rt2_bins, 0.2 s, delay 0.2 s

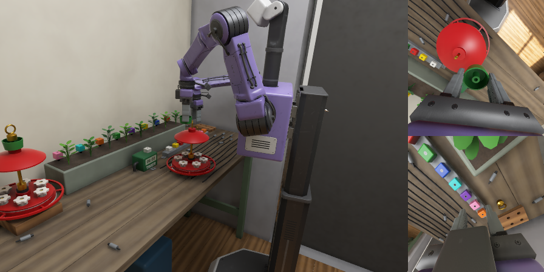R 490 -440 931, -5 -5 -100, 78 -63 -1, 43. L 376 48 1077, 0 1 -100, -29 96 1, 52. Base. Camera -5 1071 1381, 26 -91 -33, -95 -30 5

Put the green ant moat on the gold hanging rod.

0 135 104 115 132 125 153 137 128 128 128 128 128 128 119 128 128 128
